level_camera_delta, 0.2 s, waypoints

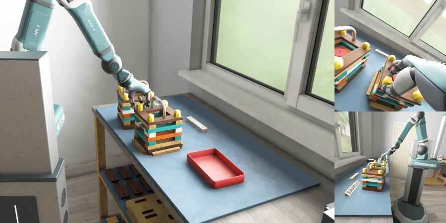R -98 539 1355, -4 98 20, 96 -2 26, 14, tips 15 26 124, 15 67 125, 7 44 74. Base. Camera 714, 1 38 92, 100 -3 0

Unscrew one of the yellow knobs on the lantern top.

R500500499505508502486t500504499i500496499m500499500 B500500500
